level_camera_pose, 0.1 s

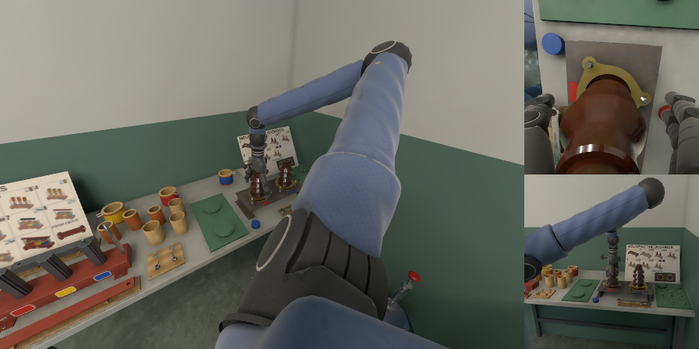R -25 536 733, -2 100 -3, -53 1 85, 152, tips 0 -95 175, 15 88 179, -15 89 178. Base. Head -68 32. Camera 641, 0 53 85, 100 0 0
R494634433498600497447501585152t500500500i500500500m500500500 B500500500 E500500

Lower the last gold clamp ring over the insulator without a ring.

R494629433498600497447501585148t500502501i500490500m500490500 E501500
